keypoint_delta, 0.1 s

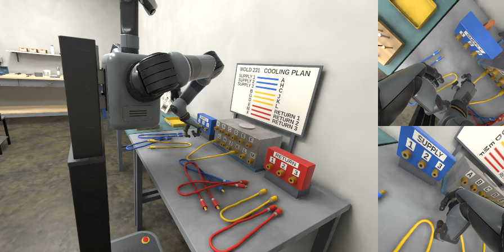R 52 405 1050, 0 100 0, 96 0 27, 12, tips 17 26 108, 26 67 109, 6 44 75, -13 40 67. L -30 226 1127, 33 50 -80, 18 -87 -46, 47, tips 17 -15 124, 26 -79 125, 6 -79 125, -13 -41 66. Base. Camera 1279, 2 30 95, 100 -8 0

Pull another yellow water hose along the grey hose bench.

R500502500495501500504501502t500500500i500499500m500500501r500500501 L500500500500496498499504502t500500500i500500500m500500500r500499500 B500500500
